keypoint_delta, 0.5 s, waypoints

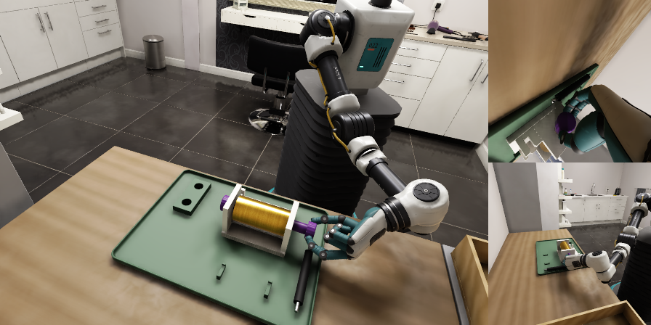R 186 476 392, -87 24 43, -31 41 -86, 28, tips 14 25 124, 24 69 125, 6 69 125, -10 43 56, -22 42 51. Base. Camera 538, 4 61 79, 100 -7 0

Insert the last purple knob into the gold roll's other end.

R491501501496502490506493516t503520495i497488497m501490497r500500500l501498501 B499500500
